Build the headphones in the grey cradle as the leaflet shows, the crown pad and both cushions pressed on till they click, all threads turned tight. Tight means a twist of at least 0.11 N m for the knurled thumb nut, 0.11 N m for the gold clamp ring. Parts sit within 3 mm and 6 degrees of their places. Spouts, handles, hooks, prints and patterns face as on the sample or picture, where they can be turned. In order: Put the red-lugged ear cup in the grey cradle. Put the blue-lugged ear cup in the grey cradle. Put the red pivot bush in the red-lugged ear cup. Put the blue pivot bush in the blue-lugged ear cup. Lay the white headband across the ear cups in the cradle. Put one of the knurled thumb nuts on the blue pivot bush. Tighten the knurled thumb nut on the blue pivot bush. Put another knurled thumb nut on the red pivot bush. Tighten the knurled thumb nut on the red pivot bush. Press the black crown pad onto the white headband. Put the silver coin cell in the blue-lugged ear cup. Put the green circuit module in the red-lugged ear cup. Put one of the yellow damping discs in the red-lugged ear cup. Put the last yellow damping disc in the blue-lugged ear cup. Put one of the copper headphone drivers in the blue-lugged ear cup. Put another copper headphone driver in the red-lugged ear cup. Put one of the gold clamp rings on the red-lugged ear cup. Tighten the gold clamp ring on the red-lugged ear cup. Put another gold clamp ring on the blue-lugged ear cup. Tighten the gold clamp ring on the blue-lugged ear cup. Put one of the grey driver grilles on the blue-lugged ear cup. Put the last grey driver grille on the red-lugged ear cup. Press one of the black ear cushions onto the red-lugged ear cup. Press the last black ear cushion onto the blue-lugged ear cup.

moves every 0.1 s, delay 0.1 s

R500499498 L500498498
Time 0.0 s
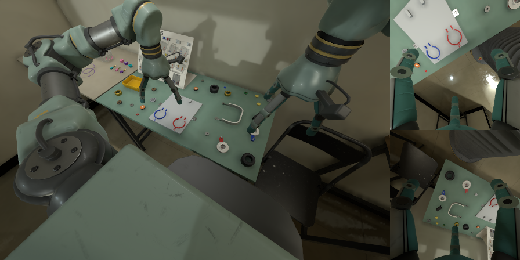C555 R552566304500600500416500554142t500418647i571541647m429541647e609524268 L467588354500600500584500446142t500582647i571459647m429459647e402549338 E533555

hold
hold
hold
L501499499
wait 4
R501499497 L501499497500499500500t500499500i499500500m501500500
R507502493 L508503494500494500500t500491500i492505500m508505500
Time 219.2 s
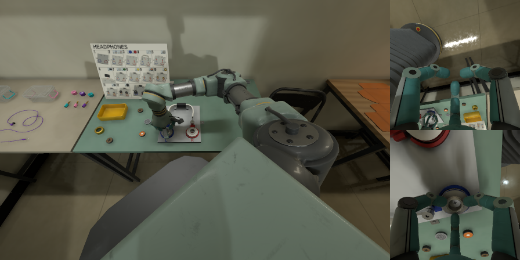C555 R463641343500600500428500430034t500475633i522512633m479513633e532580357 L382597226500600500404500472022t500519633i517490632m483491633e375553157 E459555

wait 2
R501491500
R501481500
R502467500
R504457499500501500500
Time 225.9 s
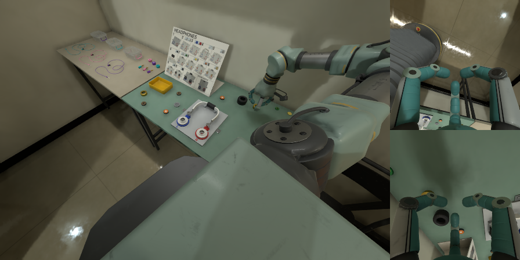C555 R583624374499600499400499491032t500476633i521512633m479512633e615539318 L382597226500600500404500472022t500519633i517490632m483491633e374553158 E459555

R572502521500510500500
R570502521500510500500
R566501520500509500500
R555501516501508499500
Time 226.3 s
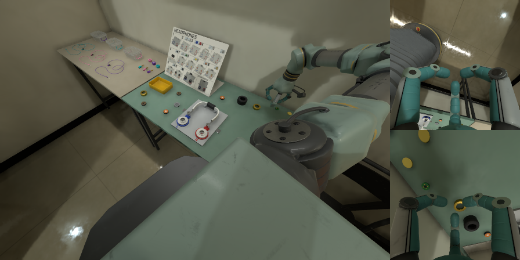C555 R608626382499600499400499503032t500476633i521512633m479512633e615539317 L382597226500600500404500472022t500519633i517490632m483491633e374553158 E459555

R544500512501507499500
R530500508501506499500
R520498505
R510499502
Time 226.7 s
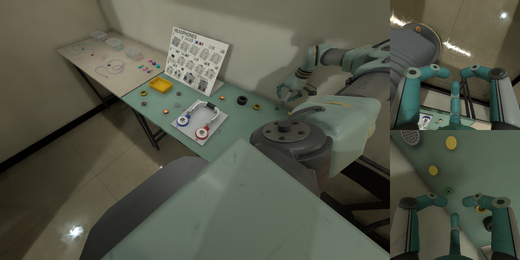C555 R622626386499600500401499511032t500476633i521512633m479512633e613542321 L382597226500600500404500472022t500519633i517490632m483491633e374553158 E459555

hold
R501499499500501500500
hold
hold
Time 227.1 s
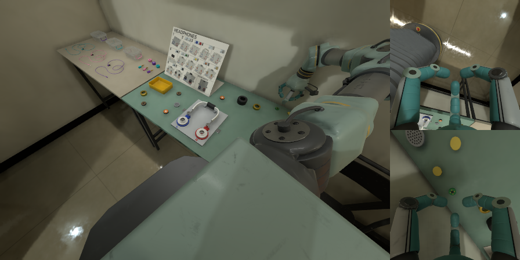C555 R624626387500600500401500512032t500476633i521512633m479512633e613543322 L382597226500600500404500472022t500519633i517490632m483491633e374553158 E459555

R500498499
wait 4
R499498498
hold
hold
hold
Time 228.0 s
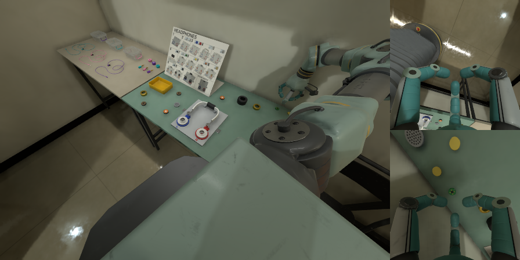C555 R624626387500600500401500512032t500476633i521512633m479512633e613543322 L382597226500600500404500472022t500519633i517490632m483491633e374553158 E459555

R500506500i501500500
R501515502501500499500
R501529505502499498500
R502537506
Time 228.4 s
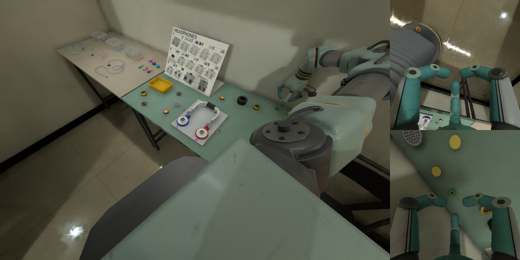C555 R624629388500600500401500513033t500476632i521512633m479512633e612544323 L382597226500600500404500472022t500519633i517490632m483491633e374553158 E459555

R501540506
R501537504501500499500
R501530502
R501521500
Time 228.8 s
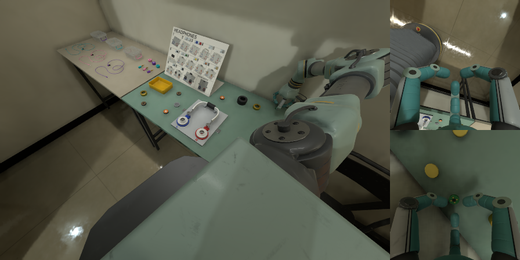C555 R624643390501600501401501512033t500476632i521512633m479512633e608550328 L382597226500600500404500472022t500519633i517490632m483491633e374553158 E459555

R501511499
hold
hold
hold
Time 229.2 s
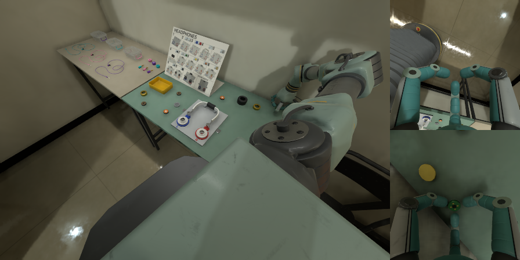C555 R625647390502600502401501512032t500476632i521512632m479512633e606552331 L382597226500600500404500472022t500519633i517490632m483491633e374553158 E459555

Ri500501501m500501500
Rt500504500i497499501m504498500
Rt500505500i496498501
Rm504498500
Rt500504500i496498500m504498500
Rt500503500i496498500m504498500
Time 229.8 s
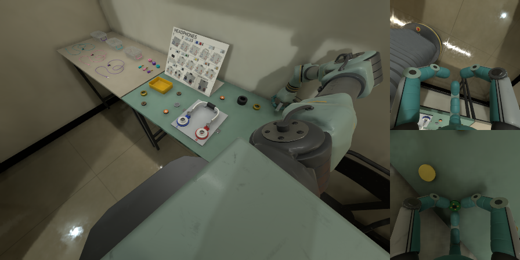C555 R625647390502600502401501512024t500481632i518510632m483510632e606552331 L382597226500600500404500472022t500519633i517490632m483491633e374553158 E459555

Rt500503500m504498500
Rt500501500i501500501m500500501
Rt500500499i498499499m502499499
Rt500502498i496498498m504497497
R500500499
R500500499t500503499
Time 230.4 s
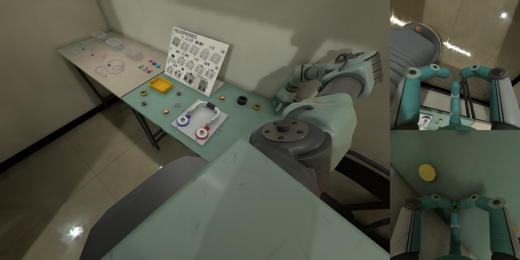C555 R625647390502600502401501512019t500482632i515509632m485509632e606552331 L382597226500600500404500472022t500519633i517490632m483491633e374553158 E459555

Rt500503499i496497498m505498498
Rt500504498i495497497m505497497
Ri494497497m506497497
Rt500505497m507496496
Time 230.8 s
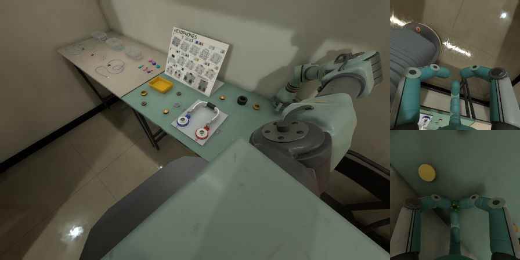C555 R625647390502600502401502512018t500483632i515508632m486508632e606552331 L382597226500600500404500472022t500519633i517490632m483491633e374553158 E459555

hold
R500498499
R500495499
R500490499
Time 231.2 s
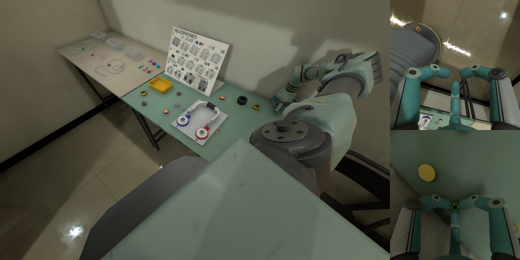C555 R624648390502600502401502512018t500483632i515509631m486508632e606552331 L382597226500600500404500472022t500519633i517490632m483491633e374553158 E459555

R499479497500500501500i493496496
R497467494
R492454491499500501500
R487446488499499501500
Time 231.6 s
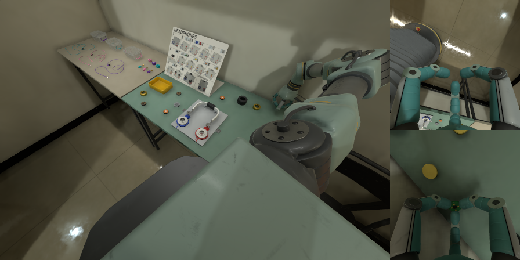C555 R624642389501600502401501512018t500483632i515508632m486508632e608549328 L382597226500600500404500472022t500519633i517490632m483491633e374553157 E459555

R476447484499498501500
R465453480499497501500
R449468476499497501500e511478477
R438482474500497500500e508485482
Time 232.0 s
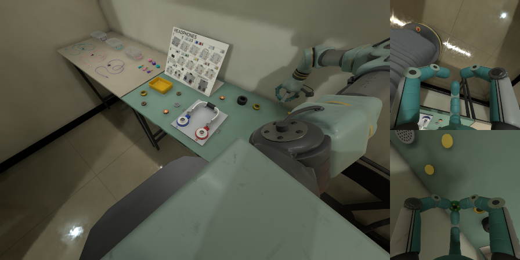C555 R617625385500600501400500510018t500483632i515508632m486508632e614539320 L382597226500600500404500472022t500519633i517490632m483491633e374553158 E459555

R430495472500497500500e505491488
R429501471500496500500e501496497
R428505471499496501500e498501504
R428506471499496501500e496505509
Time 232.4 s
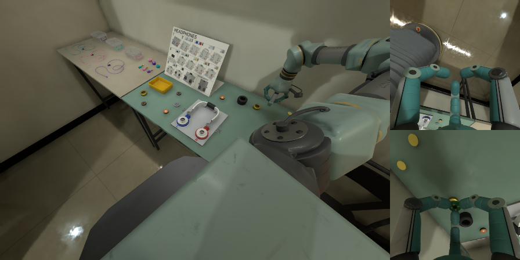C555 R595622376501600501400501506018t500483632i515508632m486508632e616535315 L382597226500600500404500472022t500519633i517490632m483491633e374553158 E459555

R427506471500496501500e493510515
R428506471500496501500
R428506471500495501500
R428506471500496501500
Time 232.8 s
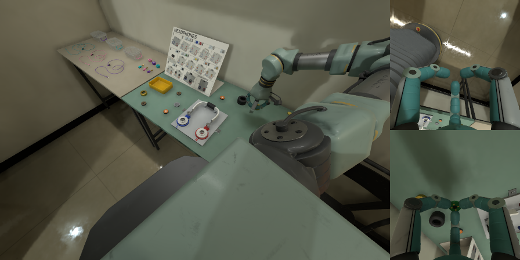C555 R571624367501600501400501501018t500483632i515508632m486508632e614537319 L382597226500600500404500472022t500519633i517490632m483491633e374553158 E459555

R428506472500496500500
R428506472500496500500
R429506472500496500500
R429506472500496501500
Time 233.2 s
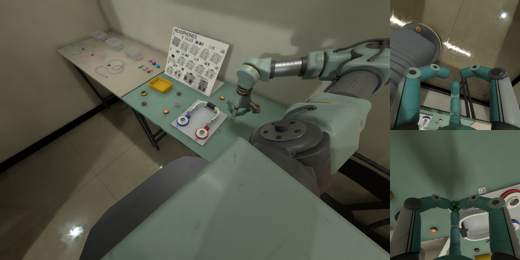C555 R546626357501600501400501496018t500483632i515508632m486508632e607546330 L382597226500600500404500472022t500519633i517490632m483491633e374553158 E459555

R431506472500496501500
R433506474e445542539
R443504477500497501500
R455503482500497500500
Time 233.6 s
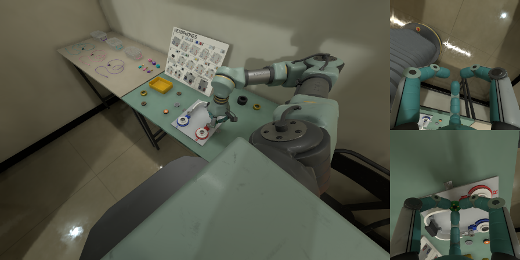C555 R522629348500600501400500492018t500483632i515508632m486508632e592561344 L382597226500600500404500472022t500519633i517490632m483491633e375553158 E459555

R470502487
R481501491
hold
R497499498
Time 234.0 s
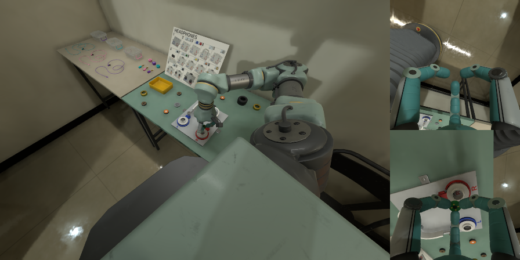C555 R509630343500600501401500489018t500483632i515508632m486508632e579569350 L382598226500600500404500472022t500519633i517490632m483491633e375553157 E459555

hold
hold
Rt500504498i494495496m506495496
hold
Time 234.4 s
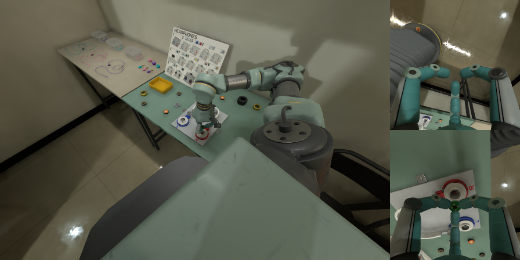C555 R508631342500600500401500489018t500483632i515508632m486508632e578569351 L382598226500600500404500472022t500519633i517490632m483491633e375553157 E459555

hold
hold
hold
hold
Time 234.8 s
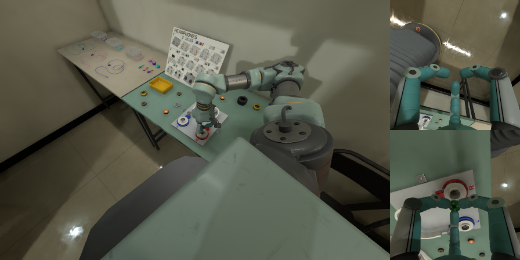C555 R508631342500600500401500489017t500482633i515507631m486507632e578569351 L382598226500600500404500472022t500519633i517490632m483491633e375553157 E459555

hold
hold
hold
R501500500
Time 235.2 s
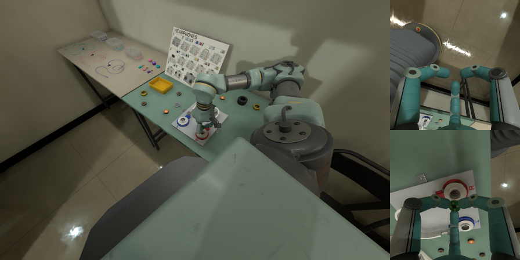C555 R508631342500600500401500489017t500482633i515507631m486507632e578569351 L382598226500600500404500472022t500519633i517490632m483491633e375553157 E459555

hold
hold
hold
R501506499
R501513498
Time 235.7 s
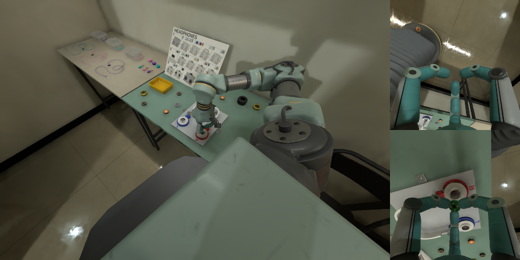C555 R508631343500600500401500489017t500482633i515507631m486507632e578569351 L382598226500600500404500472022t500519633i517490632m483491633e375553157 E459555

R501519498499499500500
R500520498
R501516499t500505497i494498496m506498496
R501511499
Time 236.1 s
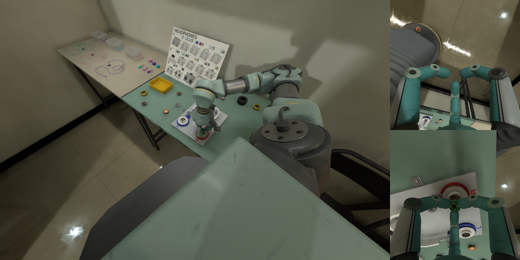C555 R508637342500600500401500488017t500482633i515507631m486507632e578572350 L382598226500600500404500472022t500519633i517490632m483491633e375553157 E459555

R501506500
R500504499
R500504499
R501503499
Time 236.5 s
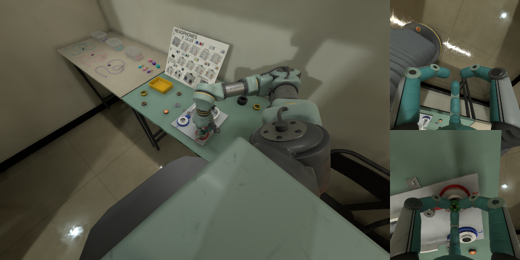C555 R508640342500600499401500488017t500483632i515507631m486507632e578573350 L382598226500600500404500472022t500519633i517490632m483491633e375553157 E459555

hold
R501500500
hold
hold
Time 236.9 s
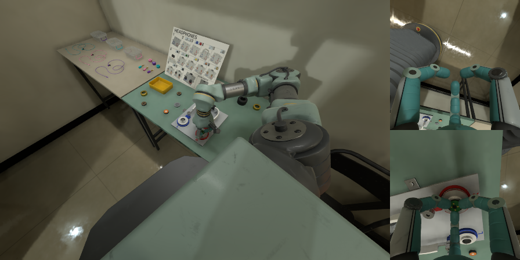C555 R508641342500600500401500488017t500483632i515508631m486508632e578574350 L382598226500600500404500472022t500519633i517490632m483491633e375553158 E459555

Rt500502499i497498499m503498499
Rt500500501i499500500m501500500
Rt500498500i501501500m499501500
Rt500497500i502501500m497502500
Rt500495500i504502500m496502500
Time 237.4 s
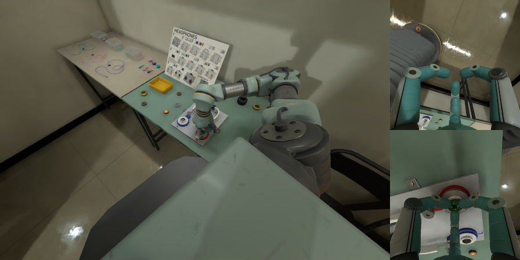C555 R508641342500600500401500488018t500483632i516508632m485508632e578574350 L382598226500600500404500472022t500519633i517490632m483491633e375553158 E459555

Rt500494500i504503500m494503500
Rt500494501i504503501m494503501
Rt500495501i503503501m495503501
Rm498502501
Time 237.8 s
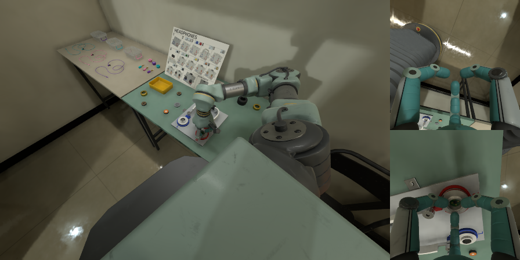C555 R508641342500600500401500488029t500477632i519510632m480511632e578574350 L382598226500600500404500472022t500519633i517490632m483491633e375553158 E459555

Rt500501500i503502501m500501500
Rm501500500
hold
Ri500500501
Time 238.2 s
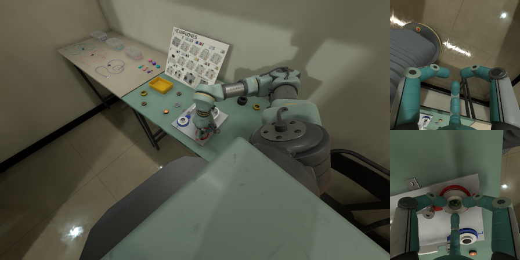C555 R508641342500600499401500488033t500476633i521512632m479513632e578574350 L382598226500600500404500472022t500519633i517490632m483491633e375553158 E459555

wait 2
R500489499
R501477499
R502460502501501500500
R507450504
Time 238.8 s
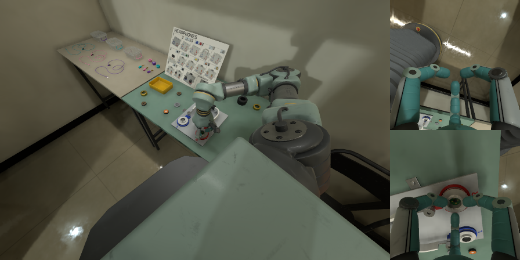C555 R508638342500600499401500488032t500476632i521512633m479512632e578573350 L382598226500600500404500472022t500519633i517490632m483491633e375553157 E459555

R522450508500502500500
R541458510500502500500
R560475512499503500500
R571490512500503500500
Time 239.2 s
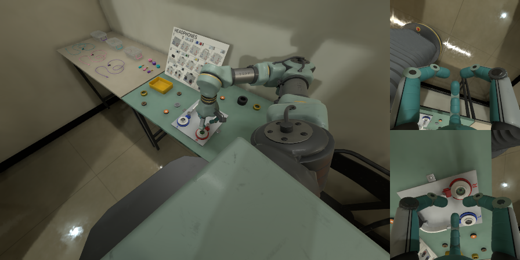C555 R514623345500600500400500490032t500476632i521512633m479512632e585564348 L382598226500600500404500472022t500519633i517490632m483491633e375553157 E459555

R577500512500503500500
R579503512500504500500e554455445
R579503512500504500500e545457444
R579504512500504500500
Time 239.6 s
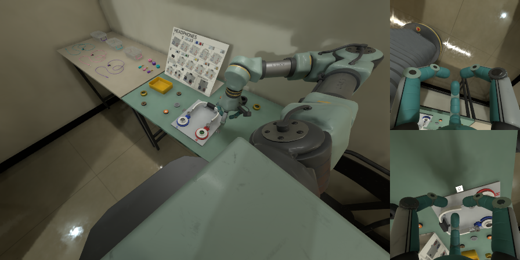C555 R539621349500600500400500494032t500476632i521512633m479512632e605548332 L382597226500600500404500472022t500519633i517490632m483491633e374553157 E459555

R579504511500504500500
R579504511500504500500
R579503510500505500500
R579503510500505500500
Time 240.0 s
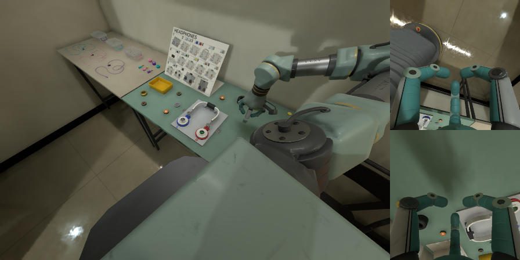C555 R565622354500600499400500499032t500476632i521512633m479512632e617536314 L382598226500600500404500472022t500519633i517490632m483491633e374553158 E459555

R579503510501504499500e510489471
R579504510501504499500e508496477
R578504510501504499500e507500481
R578504510500504500500
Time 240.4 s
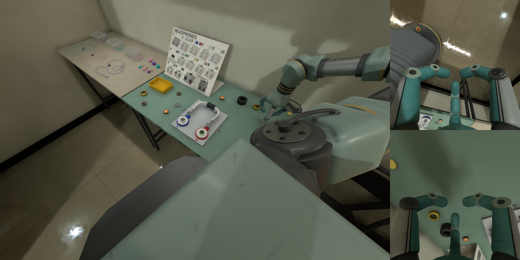C555 R592624357500600500400500504032t500476632i521512633m479512632e621530303 L382598226500600500404500472022t500519633i517490632m483491633e374553158 E459555

R577503509500503500500
R574503509500503500500
R563502507500503499500
R550501505500503499500
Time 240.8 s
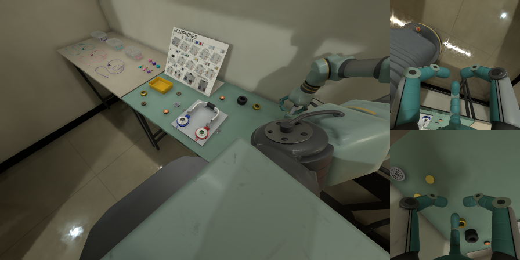C555 R618625361499600500400499508032t500476632i521512633m479512632e622532300 L382597226500600500404500472022t500519633i517490632m483491633e374553158 E459555

R535500502
R523500501
R512499500501501500500
hold
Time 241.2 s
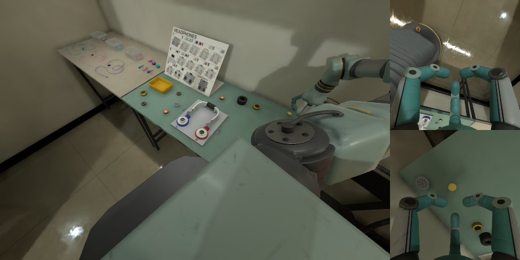C555 R633626363500600499401500511032t500476632i521512633m479512632e621534302 L382597226500600500404500472022t500519633i517490632m483491633e374553158 E459555

hold
hold
hold
hold
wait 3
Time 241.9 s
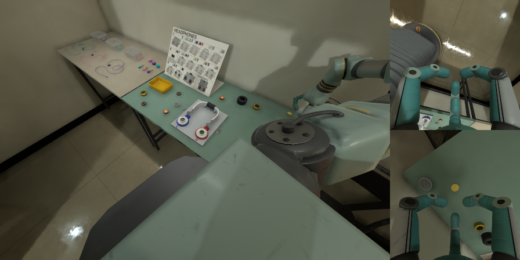C555 R634626363500600500401500512032t500476632i521512633m479512632e622534302 L382597226500600500404500472022t500519633i517490632m483491633e374553158 E459555

R499499498
hold
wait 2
R500506498500500499500t500499500e501506501
R500516498e501511503
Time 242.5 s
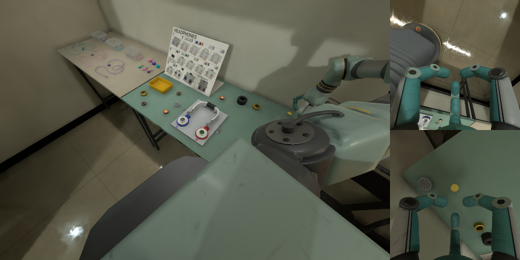C555 R634626363500600500401500512032t500476632i521512633m479512632e622534302 L382597226500600500404500472022t500519633i517490632m483491633e374553158 E459555

R500529497
R501538498
R501541498
R501538498
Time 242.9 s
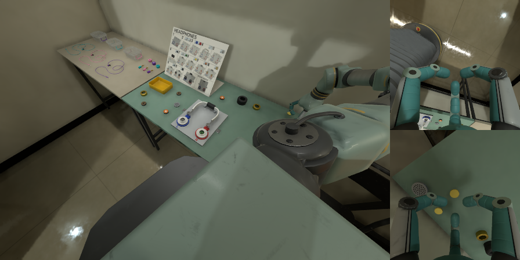C555 R634637362500600500401500512033t500475633i521512633m479512632e622539303 L382597226500600500404500472022t500519633i517490632m483491633e374553158 E459555

R500529498
R500520498
R500511499
hold
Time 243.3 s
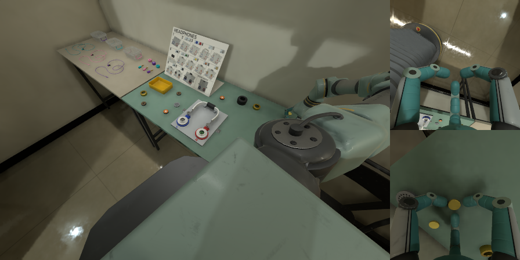C555 R634647362500600500401500512033t500475633i521512633m479512632e621545307 L382597226500600500404500472022t500519633i517490632m483491633e374553158 E459555

hold
Rm499500500
Ri501500500
Rt500504500i497498500m503498500
Rt500505500i496498500
Rm504498501
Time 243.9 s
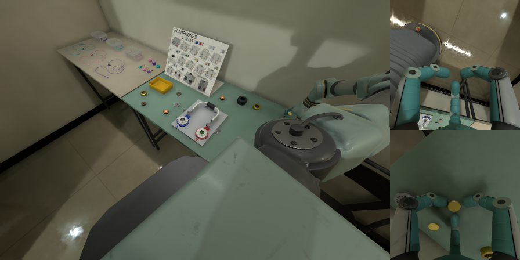C555 R634647362500600500401500512032t500476632i520512632m479512632e621545308 L382597226500600500404500472022t500519633i517490632m483491633e374553158 E459555

Rt500503501i496498501m504498501
Rt500503501i497498501m504498501
Rt500503500i496498500m504498500
Rt500501500i498499500m502499500
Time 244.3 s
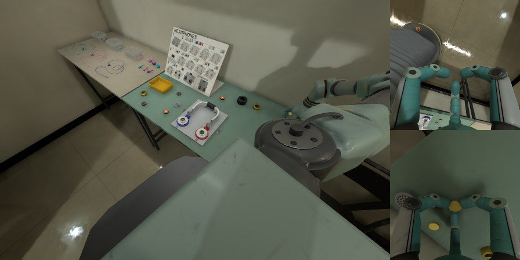C555 R634647362500600500401500512022t500481633i516510632m484509632e621545308 L382597226500600500404500472022t500519633i517490632m483491633e374553158 E459555

Rt500500498i498498498m502498498
Rt500502498i496497497m504497497
hold
Ri496498498m504498498
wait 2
R500495499
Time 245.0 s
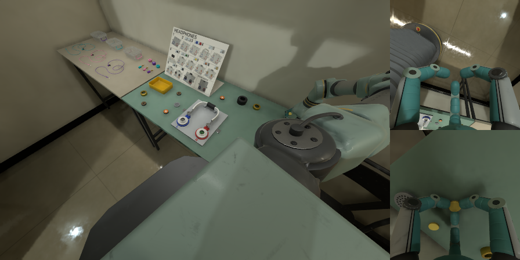C555 R634648362500600500401500512020t500482632i515509632m485508632e621545308 L382597226500600500404500472022t500519633i517490632m483491633e374553158 E459555

R500489499
R500477499
R500465500
R496452500t500503498i496497498m504498498
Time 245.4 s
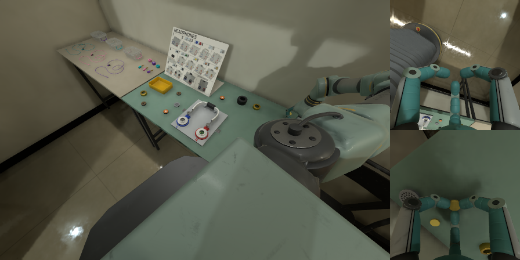C555 R634643362500600500401500512019t500482632i515509632m485508632e621544307 L382597226500600500404500472022t500519633i517490632m483491633e374553158 E459555

R489444499500499500500
R475445496500498500500e501468483
R459453494500497500500e500471483
R442471492500496501500e499479488
